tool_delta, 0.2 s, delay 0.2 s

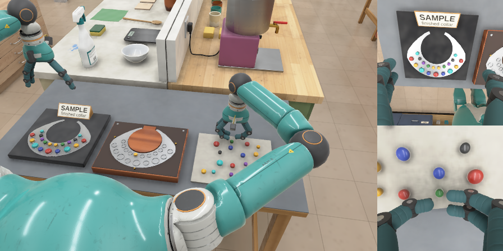R 163 730 737, 0 100 0, -98 0 20, 17, tips 0 -17 129, 12 16 131, -12 16 130. L -454 526 785, 0 100 0, 99 0 -15, 126, tips 0 75 145, 12 -74 147, -12 -74 147. Base. Camera 757, 0 67 74, 100 0 0

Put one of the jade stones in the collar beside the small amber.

R500499514500500500501t500500500i500500500m500500500 L500500500 B500500500
